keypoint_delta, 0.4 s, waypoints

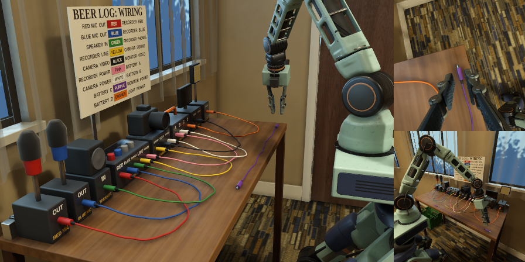R 309 394 1516, 13 93 34, 93 0 -36, 23. Base. Camera 480, -1 30 95, 100 3 0

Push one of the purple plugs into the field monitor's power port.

R498560509506500495498500499
